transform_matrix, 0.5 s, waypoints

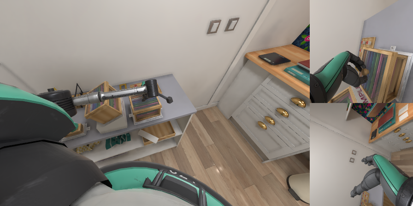R 417 -383 556, 52 86 3, 82 -48 -32, 96, tips 15 -12 123, 21 106 124, 4 106 125, -13 107 122, -28 104 102. L 469 253 151, -8 45 -89, -99 -12 3, 20, tips 14 -22 124, 24 -59 126, 6 -56 125, -10 -43 57, -22 -42 51. Base. Head 22 51. Camera 71 28 663, 58 23 -78, 37 -93 0
right matrix: 0.256 0.817 0.517 0.417 -0.188 -0.482 0.856 -0.383 0.948 -0.317 0.031 0.556; gripper: 0.096; thumb: 0.015 -0.012 0.123; index: 0.021 0.106 0.124; middle: 0.004 0.106 0.125; ring: -0.013 0.107 0.122; little: -0.028 0.104 0.102
left matrix: 0.098 -0.992 -0.079 0.469 -0.882 -0.123 0.454 0.253 -0.461 0.025 -0.887 0.151; gripper: 0.020; thumb: 0.014 -0.022 0.124; index: 0.024 -0.059 0.126; middle: 0.006 -0.056 0.125; ring: -0.010 -0.043 0.057; little: -0.022 -0.042 0.051
base: 0.000 0.000 0.000
head: 0.382 0.899

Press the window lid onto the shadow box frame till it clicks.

right matrix: 0.256 0.817 0.517 0.417 -0.189 -0.482 0.856 -0.383 0.948 -0.317 0.031 0.556
left matrix: 0.098 -0.992 -0.079 0.462 -0.882 -0.123 0.454 0.252 -0.460 0.025 -0.887 0.193; gripper: 0.064; thumb: 0.015 -0.002 0.124; index: 0.024 -0.085 0.125; middle: 0.006 -0.085 0.125; ring: -0.010 -0.041 0.061; little: -0.021 -0.040 0.056
